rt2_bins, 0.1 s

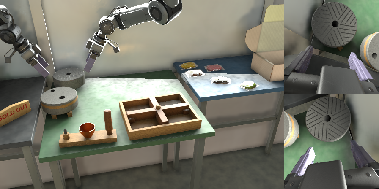R 463 7 833, 8 49 -87, 99 -17 0, 94. L 471 204 832, 3 -49 -87, -100 -7 0, 94. Base. Camera -728 40 1346, 84 -20 -51, -25 -97 -2

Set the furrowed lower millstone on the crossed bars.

0 128 129 126 128 128 128 0 128 127 126 128 128 128 0 128 128 128
